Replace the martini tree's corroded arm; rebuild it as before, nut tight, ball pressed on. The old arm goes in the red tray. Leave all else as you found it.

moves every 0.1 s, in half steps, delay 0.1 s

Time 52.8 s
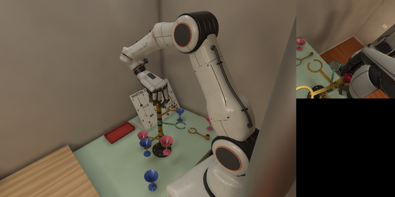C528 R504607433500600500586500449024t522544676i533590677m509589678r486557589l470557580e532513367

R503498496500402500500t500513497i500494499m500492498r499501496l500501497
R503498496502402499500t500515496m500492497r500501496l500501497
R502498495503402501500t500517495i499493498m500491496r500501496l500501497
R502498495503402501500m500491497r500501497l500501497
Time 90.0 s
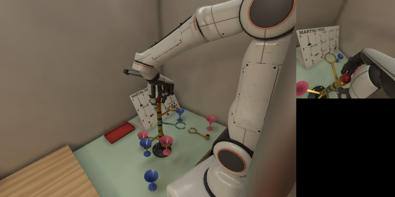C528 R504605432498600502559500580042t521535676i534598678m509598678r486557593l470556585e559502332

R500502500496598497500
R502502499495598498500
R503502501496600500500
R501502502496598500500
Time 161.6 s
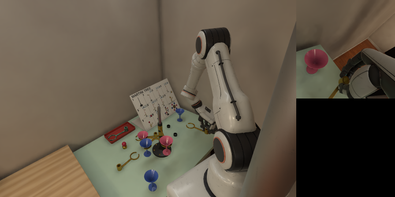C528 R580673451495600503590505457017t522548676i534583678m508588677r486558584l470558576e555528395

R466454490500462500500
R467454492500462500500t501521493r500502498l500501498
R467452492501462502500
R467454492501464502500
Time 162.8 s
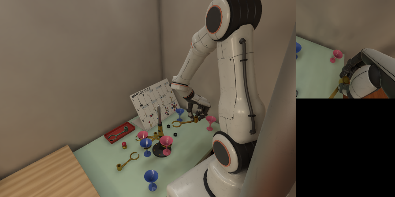C528 R558643445496600499591504540016t522548676i534583678m508588677r485561580l469560572e552506359

R469454491499462503500
R467452492499462503500
R467454492501464502500
R467454492501464502500
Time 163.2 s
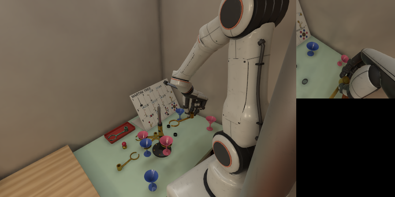C528 R551633444496600498576505565016t521548676i534583678m508588677r485561580l469560572e555503345

R467454492499464503500
R468454494499462503500
R468456494499462503500
R468456494499462503500
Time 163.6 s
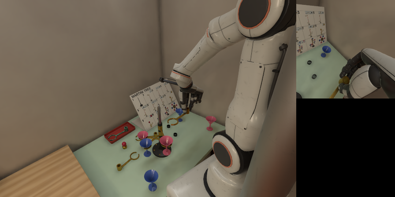C528 R544624442497600497555505584016t521548676i534583678m508588677r485561580l469560572e559502333

R468456494501462502500
R470460493501462502500
R471464492499464503500
R471468494499464503500t499521493i498491497m501487495
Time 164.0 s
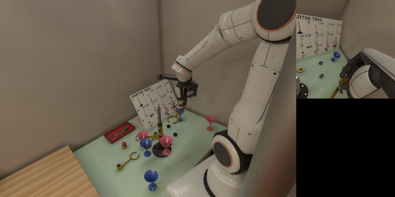C528 R537615440498600496528504596016t521548676i534583678m508588677r485561580l469560572e562502323

R471470494499462503500
R473472495499462503500
R475472494499462503500
R475476494499464503500
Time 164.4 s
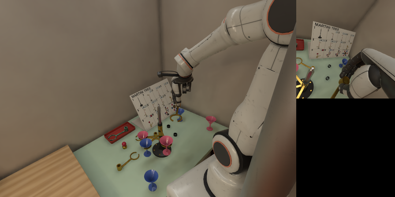C528 R530609438499600495500505600016t520547676i533582677m510588678r485561580l469560572e563503318

R473478495499464503500
R475480494499462503500
R475480494499462503500
R478484495497464504500
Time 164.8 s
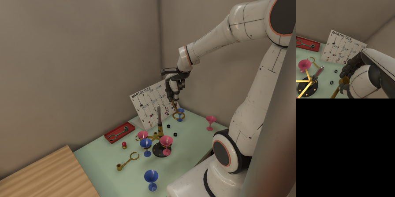C528 R525605437501600495471505596016t520547676i533582677m510588678r485561580l469560572e563503316

R476486496496464502500
R476486496496464502500
R477486494499462503500
R478488495499462503500t502521493i498492497m499486494
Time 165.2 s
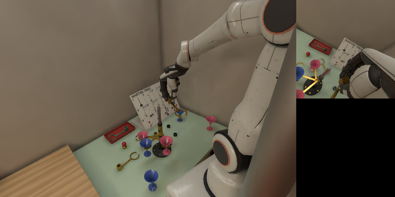C528 R519602435503600495445506584016t520547676i533582677m510588678r485561580l469560572e562503318

R479490495497462504500
R478490495497462504500
R479492495496464502500
R479494495496464502500
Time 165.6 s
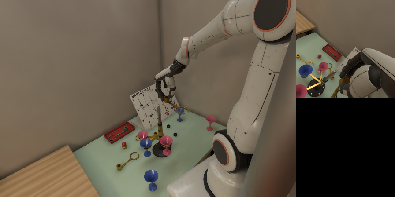C528 R514600434503600496423505564017t520547676i533582677m510588678r485561580l469560572e561502323

R480496496496464502500
R480496496498462501500
R479496495498462501500
R481496494496464502500
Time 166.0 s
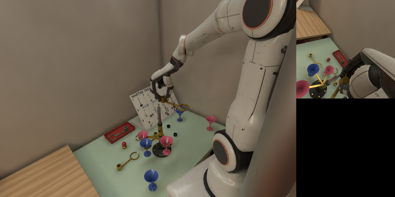C528 R510599433505600497408505540017t520547676i533582677m510588678r485561580l469560572e559502329

R481498494496464502500
R482498495498464501500
R485498496498466501500
R487498497498474501500
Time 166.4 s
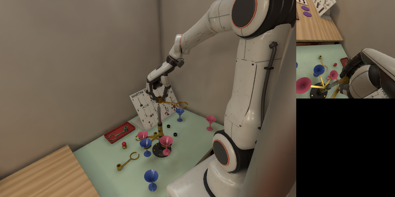C528 R506598432505600499401505513017t520547676i533582677m510588678r485561580l469560572e558502337

hold
hold
hold
hold
hold
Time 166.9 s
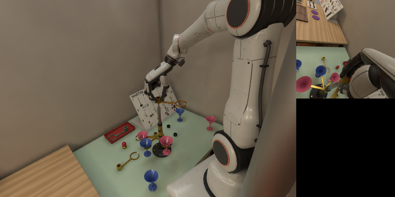C528 R505598432505600498400505505017t520547676i533582677m510588678r485561580l469560572e557502341

R504500498
hold
hold
Rt503522493i499493498
hold
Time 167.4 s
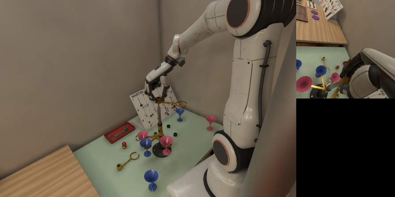C528 R505599432505600498400505505017t520547676i533582677m510588678r485561580l469560572e557502341

R499498498
R496508497499502498500
R496518497501504497500
R498526496
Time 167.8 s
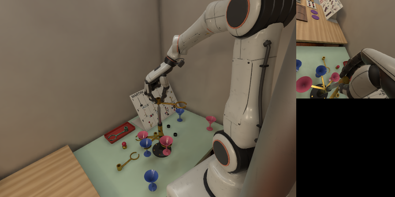C528 R504600432505600498400505506017t521547676i534583678m510588678r485561580l469560572e557502341

R499526498
R502526499500500500500
R502528499
R502538499
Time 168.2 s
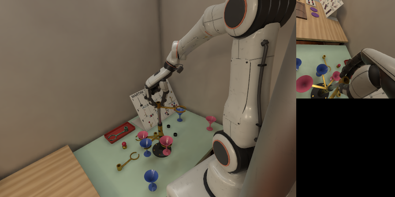C528 R504606432506600498400506507017t522547676i534583678m510588678r485561580l469560572e556503343

R502548499
R501554497
R501558497
R501560497
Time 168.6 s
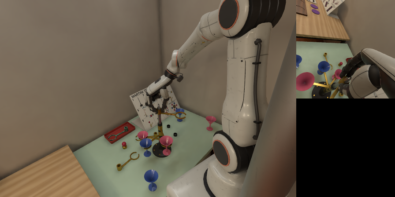C528 R504618432506600498400506507016t522547676i533582678m510588677r485561580l469560572e555503347

R501558497
R501548497
R501538497
R501528497
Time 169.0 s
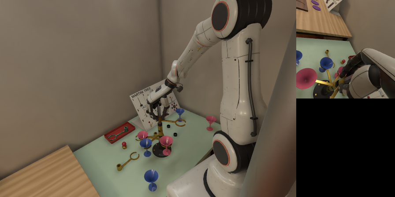C528 R504630432506600498400506507016t522547676i533582678m510588677r485561580l469560572e554505354

R501518497
R501508497
Rt500521492m499486493
hold
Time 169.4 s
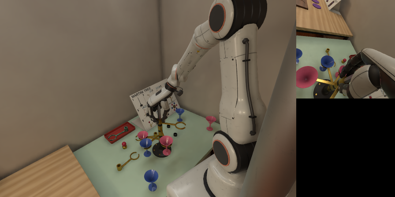C528 R504633432506600498400506507016t522547676i533582678m510588677r485561580l469560572e553505356

hold
R502500499t500511497i499497499m499493497
Rt501500500i500501500m500500501
Rt500499500m500501500
Rt500499500i500502500m501502500
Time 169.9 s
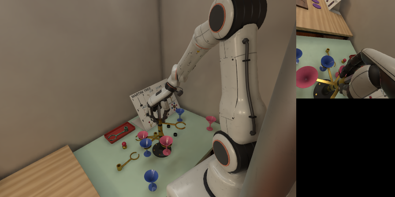C528 R504634432505600498400506507019t521546676i533583678m509589678r485561580l469560572e553505356

Rt500499500i500502500m500502500
Rt500498500i500503500m500502500
Rt500491500i500513500m500509500r500499502l501498504
Rt500491500m500508500r500497509l500498504
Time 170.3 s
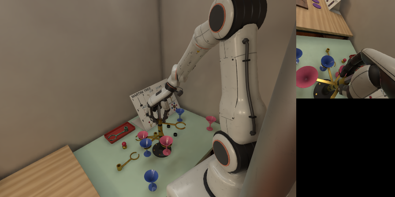C528 R504634432506600498400506507024t521544676i533586678m509591678r485561580l469560572e553505356

Rm500505500r500499507l501497508
Rr500499504l500499505
R501484497r500500503l500500504
R501458497r500500503l500500502
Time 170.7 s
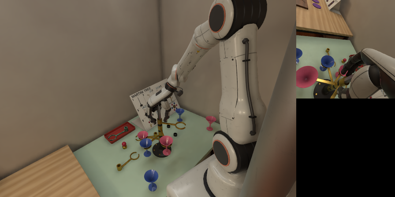C528 R504633432506600498400506507041t521536676i533597678m509598678r486559587l469556580e553505356

R500430500r500500503l501500502
R500406500r500500503l501500502
R502394499l501500502
R502394499r500499502
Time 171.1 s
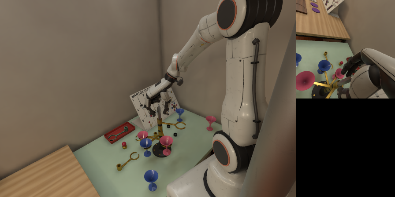C528 R504617432505600499400506507041t521535676i533597678m509598678r486558591l469557583e555503349

R501412502r500499502l501499501
R501442506l501499501
R503482516
R506520526498502501500
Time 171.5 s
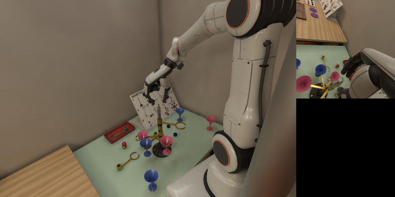C528 R504601433506600499400506507041t521535676i533597678m509598678r486557593l470556584e557502341

R509554536499504503500
R509578545500504504500
R511592550502504504500
R514596551504506503500
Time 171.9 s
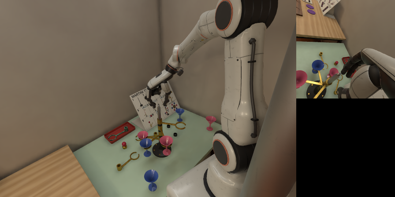C528 R505614441504600497401504509041t521535676i533597678m509598678r486557594l470555584e555504352

R517594547504506503500
R520594546504506503500
R527596540504504504500
R531596536504504504500
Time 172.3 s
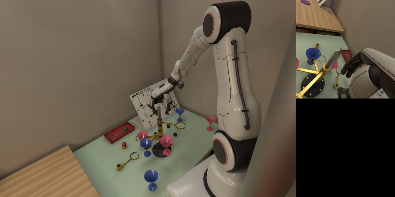C528 R509635452502600497401502513041t521535676i533597678m509598678r486557594l470555584e553510369

R537596531504506504500
R542596526504506503500
R546594522505506502500
R550594520505506502500
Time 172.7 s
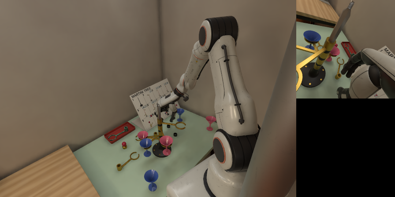C528 R516656459499600498401499517041t521535676i533597678m509598678r486557594l470555584e555519385

R553594516504504503500
R553594516504504503500
R545580514504504503500
R535558507504504503500
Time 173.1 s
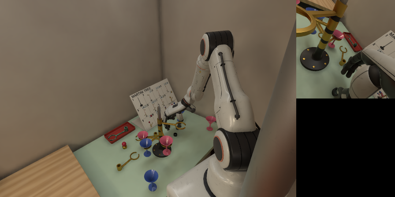C528 R527677464497600499402497520041t521535676i533597678m509598678r486557594l470555584e560531398

R522536505
hold
hold
hold
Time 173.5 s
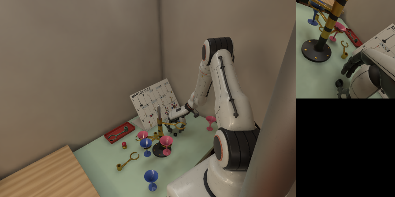C528 R531684466495600501402495521041t521535676i533597678m509598678r486557594l470555584e564538403

hold
hold
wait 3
R499512498
R501528497
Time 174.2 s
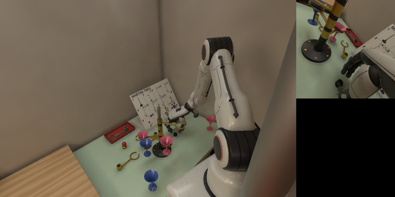C528 R531683466496600501402496521041t521535676i533597678m509598678r486557594l470555584e563537403

R501532497
R501524497
hold
R499502498
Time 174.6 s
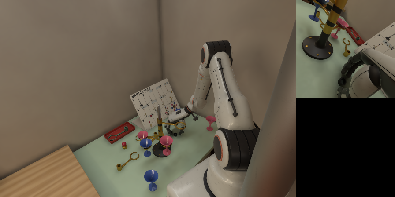C528 R531690466496600501402496521041t521535676i533597678m509598678r486557594l470555584e564541406

R499500498
Rt500501501
Ri500498500m499498500
Rt500506500i500493500m499492500
Rt500512500i500489500m500489500
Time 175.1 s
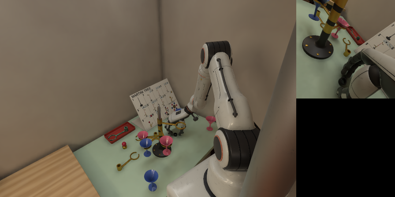C528 R531690466496600501402496522040t521536677i533596678m509597678r486557594l470555584e563541406

Rt500512500i500489500m500489500
Rt500511500i500495500m500496500
Rt500499500i500495500m500495500
Rt500503498i500499499m500499499
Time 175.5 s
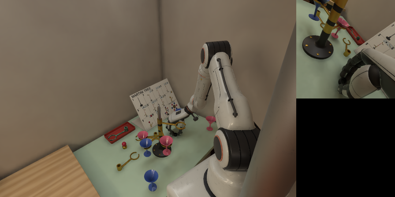C528 R531690466496600501402496522021t521545677i534587678m509587678r486557594l470555584e563541406

Rt500506498i499497499m500497499r500500497l500501497
R501498497t501511497i499497498m500497498r500500496l501500496
R501482497r500500496l501501496
R499462498i499495499m500496499r500500496l501501496
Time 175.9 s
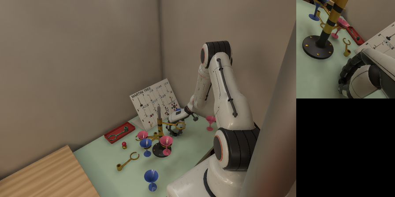C528 R531689465496600501402496521019t522546676i533586678m509586678r486557590l470556581e563541406

R494432496r500500496
R488412493500496500500m500495498r500501496l500501497
R478404486500492500500r500501496l500501497
R469406482500488500500
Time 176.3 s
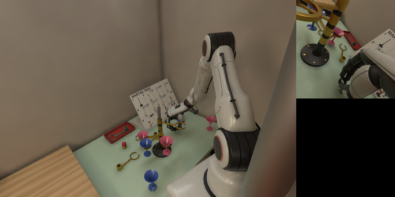C528 R529674465496600502402495520019t522546676i533586678m509586678r486558586l470557577e563533399

R463404480499486498500r500501496l500501497
R463404480497486499500
R463402480496486502500t500509498r500501497l500501497
R465404479496486502500r499502498
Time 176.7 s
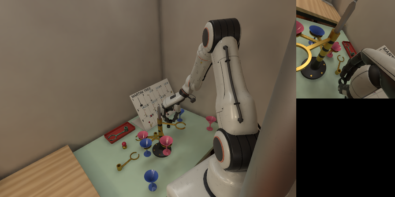C528 R521654460496600502401496510019t522546676i533586678m509586677r486559582l469559574e559521387

R463402480498488501500
R463402478497488499500
R463404478497486499500
R463404480498486501500
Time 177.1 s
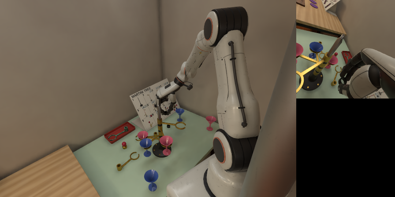C528 R514633456496600501400496501019t522546677i533586678m509585677r485560580l469559572e556513376

R464402482498488501500
R465406479497488499500
R467408469498486501500
R473418455496484502500
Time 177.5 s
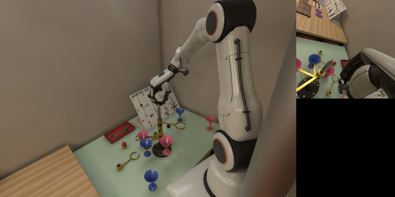C528 R506613451496600501400497491019t522546677i533586678m509585677r485560580l469559572e554509366

R485436438498484501500
R496460428497486499500
R503478434497490499500
R505492451498494501500
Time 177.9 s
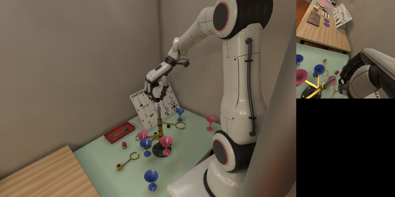C528 R503601437496600501402497480019t522546677i533586678m509585677r485560580l469559572e555505354

R505498473
R503500492496498500500
R502500499
hold
